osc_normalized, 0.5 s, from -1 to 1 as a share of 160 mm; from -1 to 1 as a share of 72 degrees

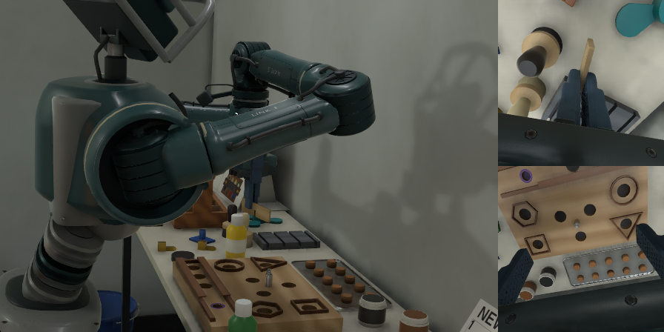R 284 50 258, 0 0 -100, 0 100 0, 110. L 429 461 80, 0 0 -100, 96 28 0, 4. Base. Camera -148 -1344 574, 29 93 -21, 96 -29 5

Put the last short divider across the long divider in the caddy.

[0.000, 0.000, 0.000, 0.000, 0.000, 0.000, -1.00, -0.204, 0.681, 0.075, 0.001, -0.001, 0.421, 1.00, 0.000, 0.000, 0.000]
